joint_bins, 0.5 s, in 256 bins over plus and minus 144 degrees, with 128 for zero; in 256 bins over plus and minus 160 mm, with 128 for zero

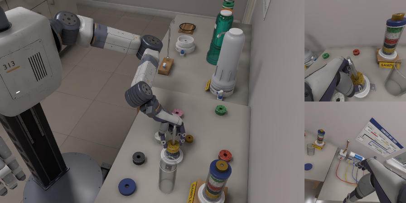R joints 120 60 -76 113 90 -98 52, 472 -257 416, 0 0 -100, 100 0 0, 96, tips 15 -12 123, 21 106 124, 4 106 125, -13 107 122, -28 104 102. L joints 59 45 -71 113 26 -89 118, 589 191 78, 30 -27 -91, -67 -74 0, 26, tips 16 -18 125, 15 -72 126, 6 -45 63, -10 -43 56, -22 -42 51. Torso joints 672. Base. Camera 843 -304 800, -42 60 -68, 81 58 1

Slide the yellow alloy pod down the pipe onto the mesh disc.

128 128 128 128 128 128 128 255 128 128 128 128 128 128 128 128 128 128 128 128 128 128 128 126 128 127 127 126 130 128 27 128 128 128 128 128 128 128 128 128 128 128 128 128 128 128 128 128 128 128
